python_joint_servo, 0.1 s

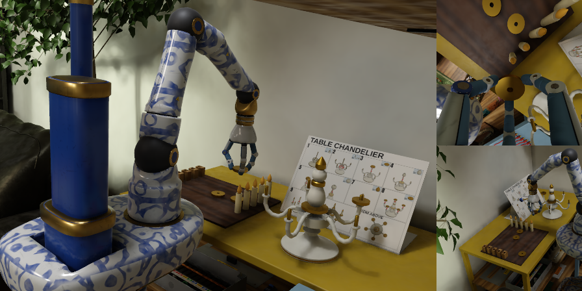R joints -18 12 -20 119 6 50 70, 432 2 179, 0 1 -100, 25 -97 -1, 46, tips 0 -29 146, 27 16 146, -28 16 146. Torso joints 508. Base. Camera -631 -772 582, 75 62 -25, 65 -76 7
arm.servo_j([-0.308, 0.208, -0.346, 2.076, 0.107, 0.876, 1.220])
arm.gripper.move(0.046)
arm.move_thumb(0.000, -0.029, 0.146)
arm.move_index(0.027, 0.016, 0.146)
arm.move_middle(-0.028, 0.016, 0.146)
torso.move(0.508)
base.move(0.000, 0.000, 0.000)

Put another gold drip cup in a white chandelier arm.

arm.servo_j([-0.247, 0.200, -0.408, 1.989, 0.100, 0.973, 1.267])
arm.gripper.move(0.032)
arm.move_thumb(0.000, -0.019, 0.143)
arm.move_index(0.013, 0.008, 0.141)
arm.move_middle(-0.015, 0.008, 0.142)
